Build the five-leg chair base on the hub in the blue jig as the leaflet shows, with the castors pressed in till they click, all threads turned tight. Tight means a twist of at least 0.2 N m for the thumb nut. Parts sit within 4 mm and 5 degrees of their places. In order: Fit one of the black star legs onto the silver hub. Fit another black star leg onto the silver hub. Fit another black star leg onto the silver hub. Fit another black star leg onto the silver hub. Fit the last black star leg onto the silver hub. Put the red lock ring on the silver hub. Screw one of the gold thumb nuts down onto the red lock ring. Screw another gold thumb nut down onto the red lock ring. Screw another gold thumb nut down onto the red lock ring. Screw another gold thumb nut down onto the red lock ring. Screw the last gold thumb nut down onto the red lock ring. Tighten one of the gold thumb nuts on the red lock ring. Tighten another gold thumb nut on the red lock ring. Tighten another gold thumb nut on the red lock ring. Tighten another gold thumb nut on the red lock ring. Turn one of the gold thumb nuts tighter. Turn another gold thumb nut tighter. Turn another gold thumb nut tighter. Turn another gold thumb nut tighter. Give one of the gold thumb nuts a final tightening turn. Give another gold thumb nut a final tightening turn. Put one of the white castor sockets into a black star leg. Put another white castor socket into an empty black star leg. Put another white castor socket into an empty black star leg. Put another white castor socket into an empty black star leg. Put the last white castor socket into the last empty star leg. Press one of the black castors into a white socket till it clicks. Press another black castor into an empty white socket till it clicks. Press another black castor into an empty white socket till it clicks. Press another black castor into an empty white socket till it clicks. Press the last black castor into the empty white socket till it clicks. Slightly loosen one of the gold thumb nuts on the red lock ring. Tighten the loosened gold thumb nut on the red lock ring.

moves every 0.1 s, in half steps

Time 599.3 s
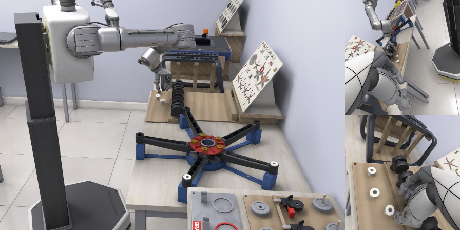C527 R494680685500600500573501568037t514524634i526577635m507577635r489543571e514584602 L411625779500600500447500585004t517464622i519434624m507453580r489457571e335551752

R499526497
R500510496
hold
hold
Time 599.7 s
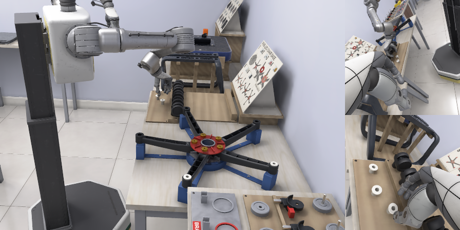C527 R494683685500600500573500568037t514524634i526577635m507577635r489543571e514587602 L411625779500600500447500585004t517464622i519434624m507453580r489457571e335551752

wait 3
R500498496
hold
hold
R497498496
hold
